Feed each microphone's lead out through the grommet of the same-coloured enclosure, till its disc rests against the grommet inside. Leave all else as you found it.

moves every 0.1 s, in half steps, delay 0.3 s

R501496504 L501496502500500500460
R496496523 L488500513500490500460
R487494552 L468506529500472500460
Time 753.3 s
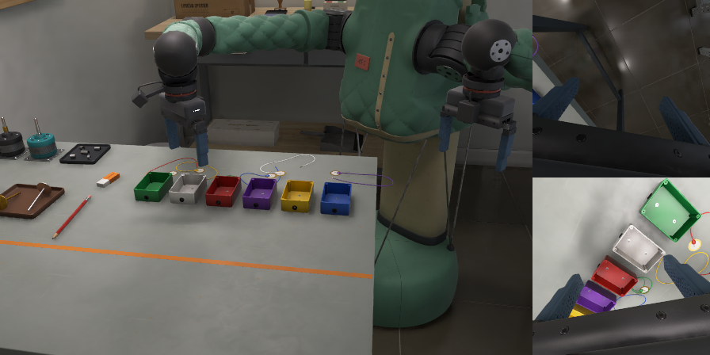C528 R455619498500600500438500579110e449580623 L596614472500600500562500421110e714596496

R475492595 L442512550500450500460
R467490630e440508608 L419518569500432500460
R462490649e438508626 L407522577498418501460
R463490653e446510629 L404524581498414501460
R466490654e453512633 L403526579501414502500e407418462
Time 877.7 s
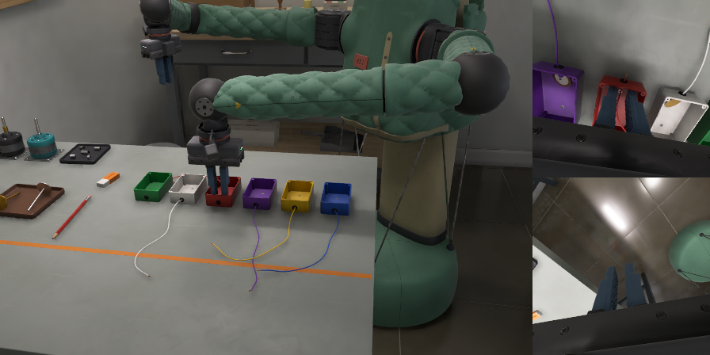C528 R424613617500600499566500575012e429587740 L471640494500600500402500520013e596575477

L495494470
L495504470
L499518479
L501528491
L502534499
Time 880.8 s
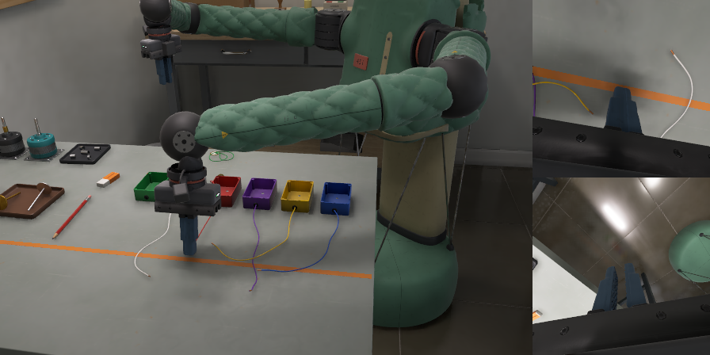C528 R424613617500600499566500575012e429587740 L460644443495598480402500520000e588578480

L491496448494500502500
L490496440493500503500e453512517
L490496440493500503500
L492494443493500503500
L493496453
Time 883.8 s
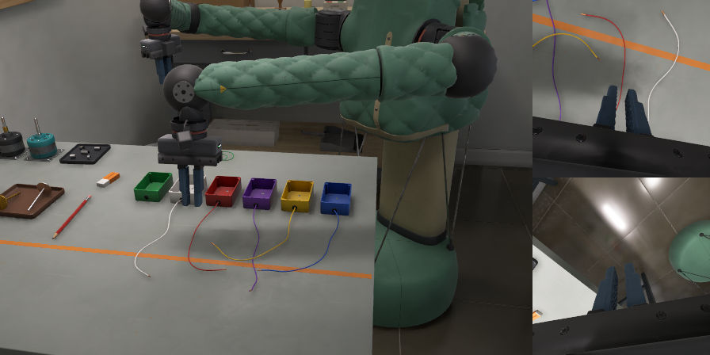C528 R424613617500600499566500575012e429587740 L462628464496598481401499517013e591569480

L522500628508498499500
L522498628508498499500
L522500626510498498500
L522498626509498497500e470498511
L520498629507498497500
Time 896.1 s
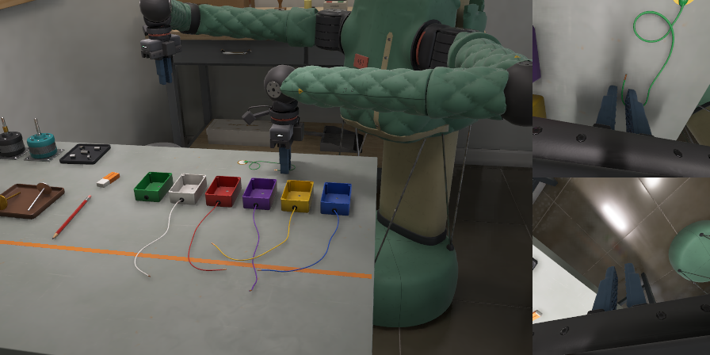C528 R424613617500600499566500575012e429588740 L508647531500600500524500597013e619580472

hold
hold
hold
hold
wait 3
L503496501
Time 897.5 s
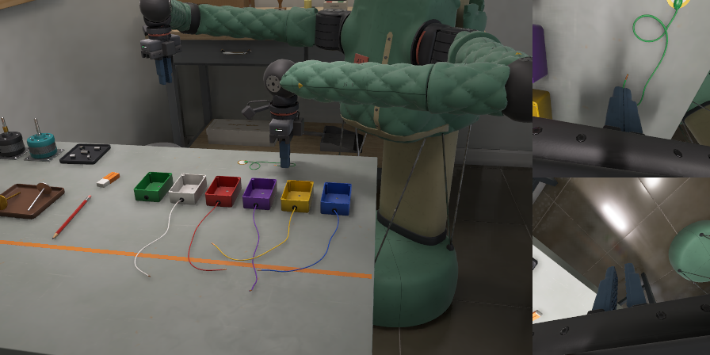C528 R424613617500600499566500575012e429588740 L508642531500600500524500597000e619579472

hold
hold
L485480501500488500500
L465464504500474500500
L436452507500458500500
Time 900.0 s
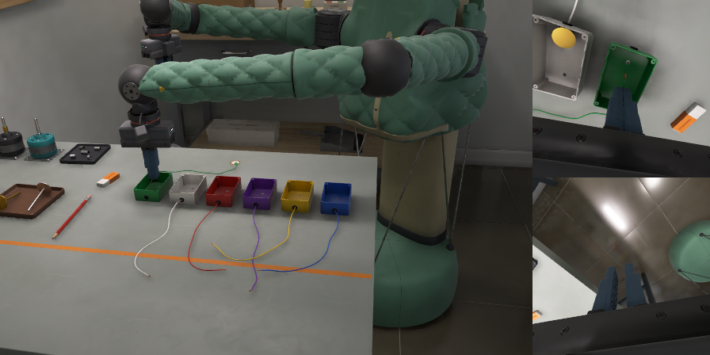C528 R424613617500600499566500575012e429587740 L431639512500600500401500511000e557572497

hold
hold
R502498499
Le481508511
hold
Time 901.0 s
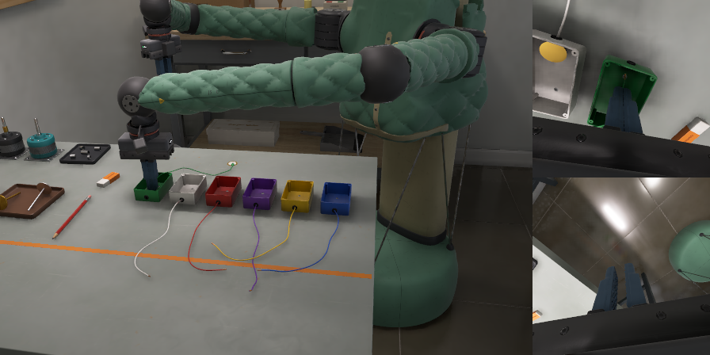C528 R423613617500600499566500575012e429587740 L430644509500600499401500511000e557575496

L505496496500518500500e486512507
L504496494
L502496493
L502498493
L502496493
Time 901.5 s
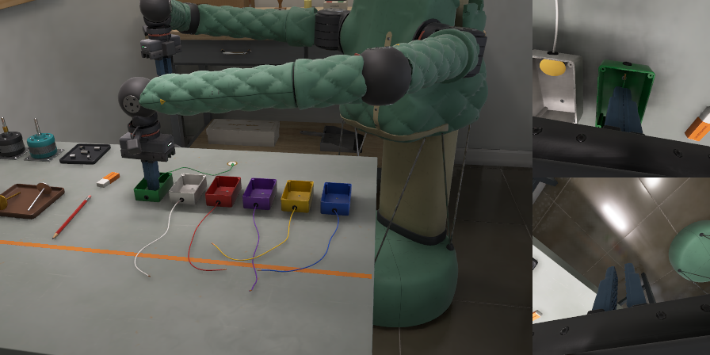C528 R423613617500600499566500575012e429587740 L431644508500600499404500529000e557576496

L502496493
L502496493
hold
hold
hold
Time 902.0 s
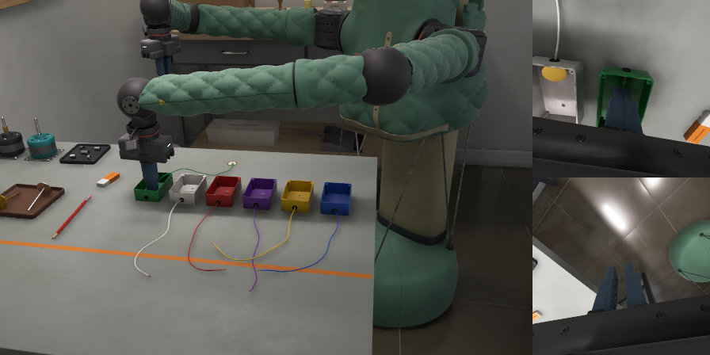C528 R423613617500600499566500575012e429587740 L431644506500600499404500529000e557576496

L500498496
L499498492
L500498487
L499496485
L500496487
L501496491
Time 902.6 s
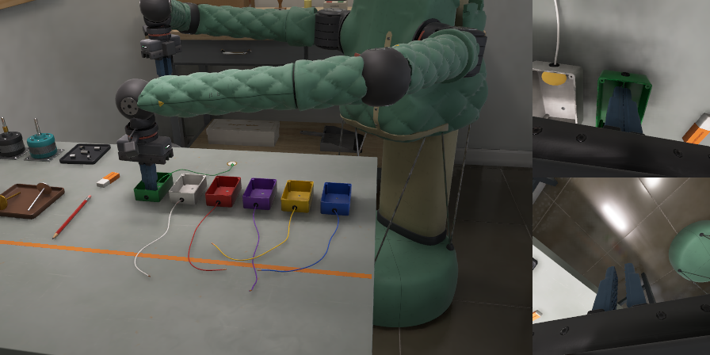C528 R423613617500600499566500575012e429587740 L430644505500600499404500529000e557577496

L502496493
hold
hold
hold
hold
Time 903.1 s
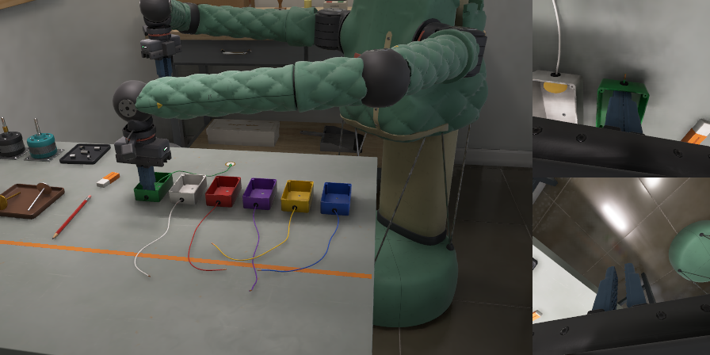C528 R424613617500600499566500575012e429587740 L430644502500600500404500529000e557577496

L503496501500500500513
hold
hold
hold
hold
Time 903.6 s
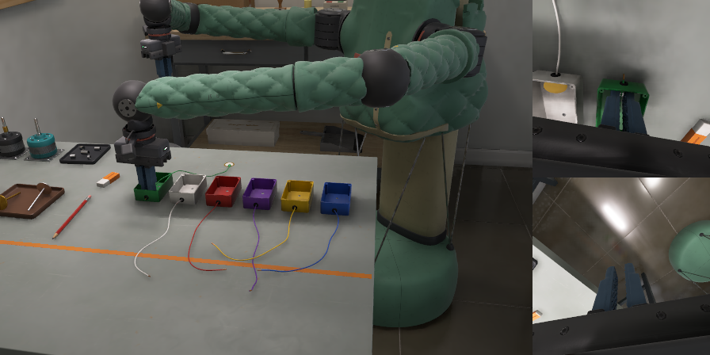C528 R423613617500600499566500575012e429587740 L430644502500600499404500529013e557577496

L502488499e485502512
L503478501500496500500e483498513
L503468501500492500500e483498513
L501468497500492500500e483500513
L499474485501490502500e481504511
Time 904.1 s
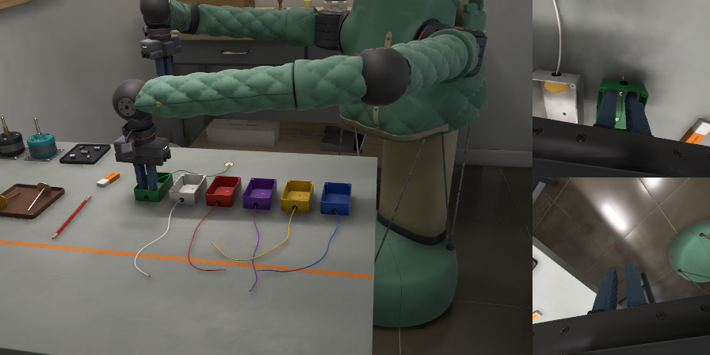C528 R423613617500600499566500575012e429587740 L430642502500600499404500528013e557575496

L497484475503490501500e481506513
L495494470e478514515
L495502470500498500500
L499516481
L503528490
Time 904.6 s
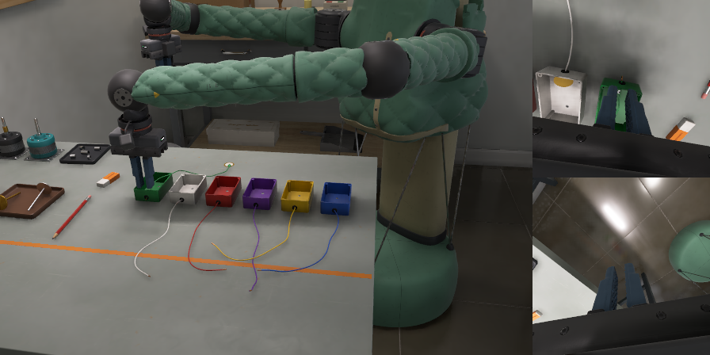C528 R424613617500600499566500575012e429587740 L429637499500600500402500521013e557573497

L503534497
L502532499
L503520501
hold
hold
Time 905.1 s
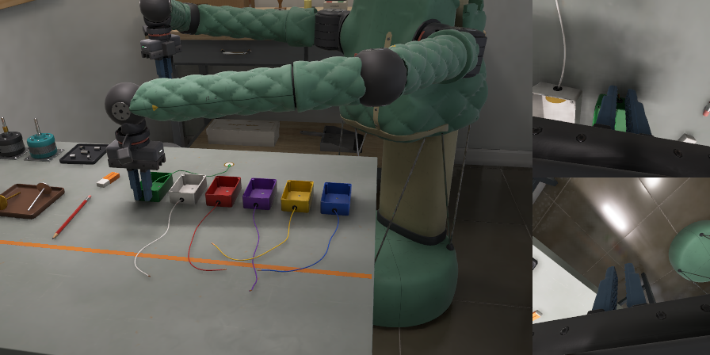C528 R424613617500600499566500575012e429587740 L428645495500600500402500520013e555578497

hold
hold
L502498499500500500487
hold
hold
hold
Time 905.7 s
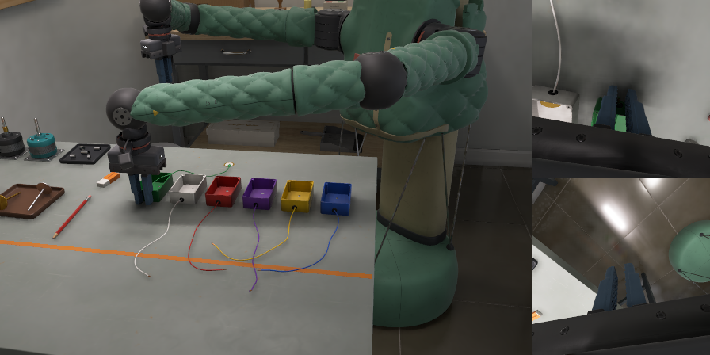C528 R424613617500600499566501575012e429587740 L428646495500600500402500520013e555579497

L502496493498500501500
L502492476493500503500
L498486454484500504500
L498482430476500505500e484490514
L494482415470500507500e482488515
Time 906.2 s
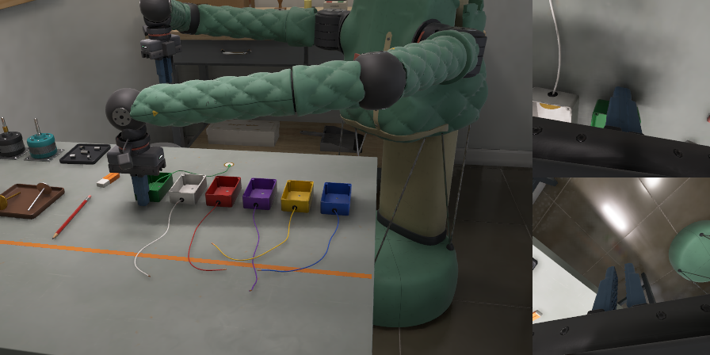C528 R423613617500600499566500575012e429587740 L428645493499600498402500521000e555578497

L495484406469500507500e481496513
L497488405469500507500e483500513
L500496402467500508500
L501500412469500507500
L504504424472500506500
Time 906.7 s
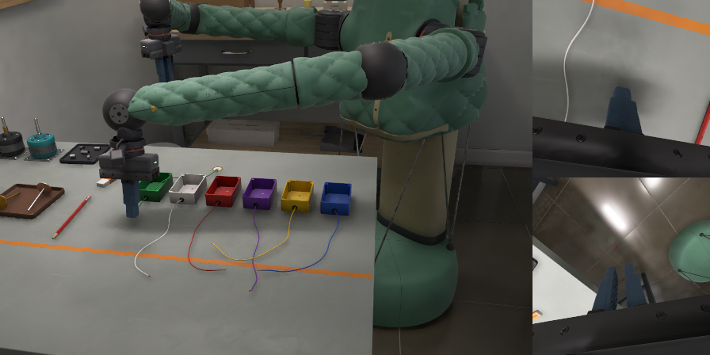C528 R424613617500600499566501575012e429587740 L426642474495597476402500521000e555574497

L502502437477500507500
L503500452482500504500
L504496464486500503500
L505496473490500502500e481514511
L504496471488500502500e481514511
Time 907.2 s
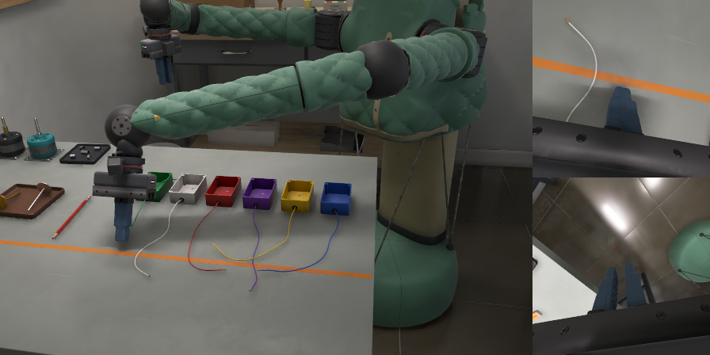C528 R423613617500600499566500575012e429588740 L426643452490587452402500520000e557574497

L504494460486500503500e481516511
L506494449482500504500e480518510
L507494440481500505500e482520509
L507494438481500505500
L507494444484500504500
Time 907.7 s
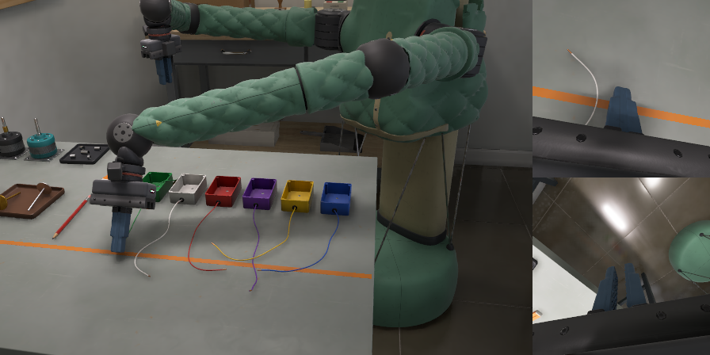C528 R424613617500600499566501575012e429587740 L426643444489582444402500520000e557573497

L505496451491500503500
L504496458494500502500
L506498464
L503498473
L503496480
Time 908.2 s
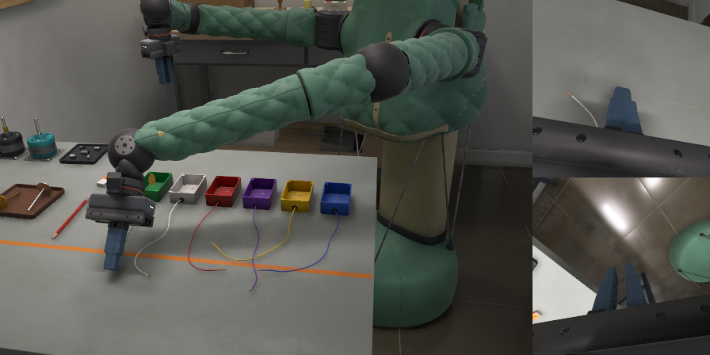C528 R423613617500600499566501575012e429587740 L427642428486573433402500520000e556575497

hold
hold
hold
L504496499
hold
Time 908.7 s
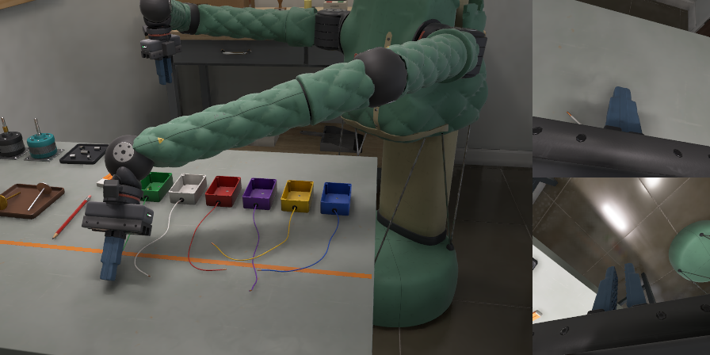C528 R423613617500600499566500575012e429587740 L427642424486573433402500521000e556577497

L502496499500500500513
hold
L504498500
hold
L504494500
L505476502
L508454505e487492511
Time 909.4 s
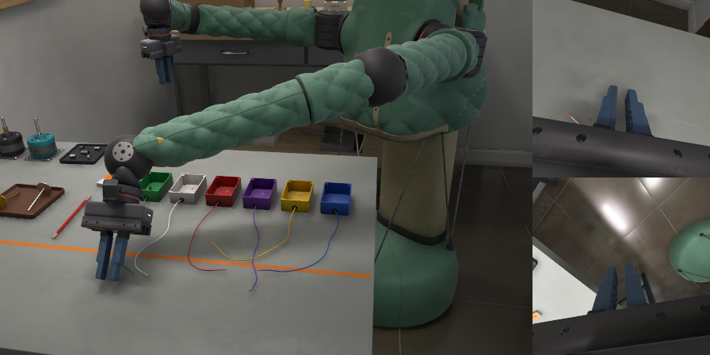C528 R423613617500600499566500575012e429587740 L427642424486573433402500521013e555577497

L521426516e505468502
L535406530e525452493
L540402532e531454491
L536418527e522466496
L525444521e509482501
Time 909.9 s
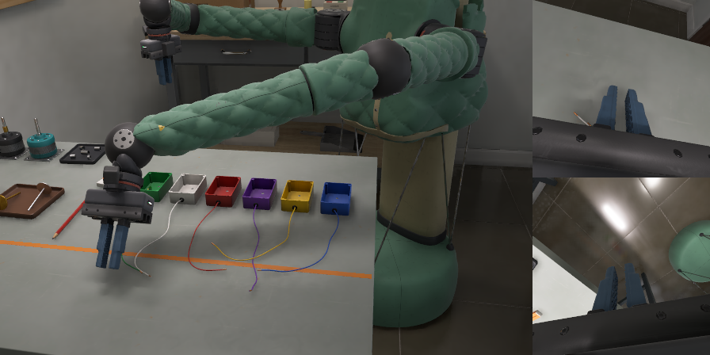C528 R423613617500600499566500575012e429587740 L429634425486573433402500521013e558571496

L518462515e499494503
L509480507e489504506
L507490502
hold
hold
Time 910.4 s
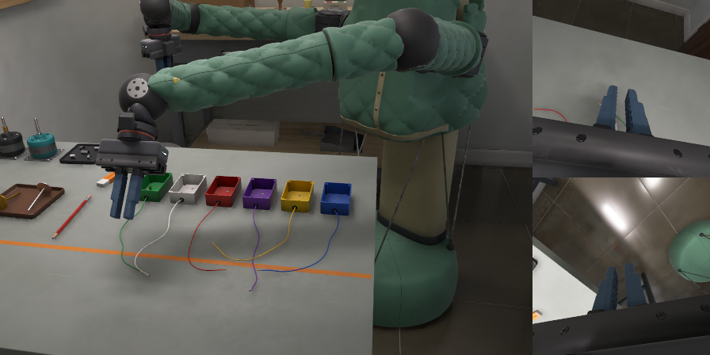C528 R423613617500600499566500575012e429587740 L436615432486573433402500521013e569558493

hold
hold
hold
hold
hold
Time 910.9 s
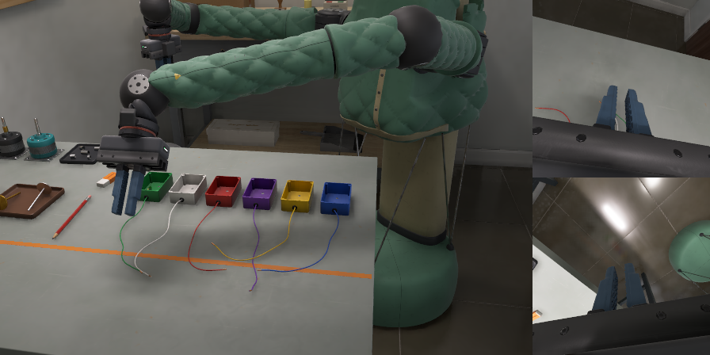C528 R424613617500600499566500575012e429587740 L437615432486573433402500521013e569558493

hold
hold
hold
hold
hold
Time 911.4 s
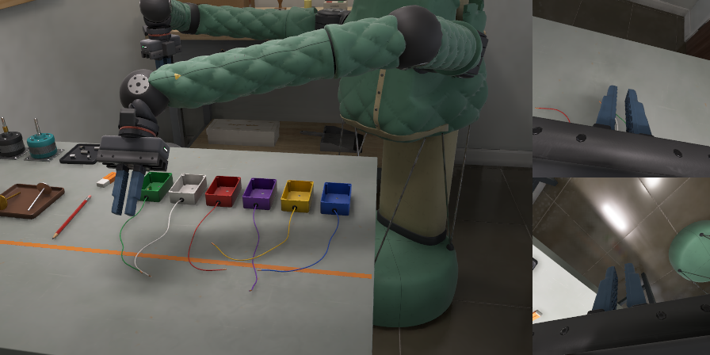C528 R424613617500600499566500575012e429587740 L437615432486573433402500520013e569558493

done
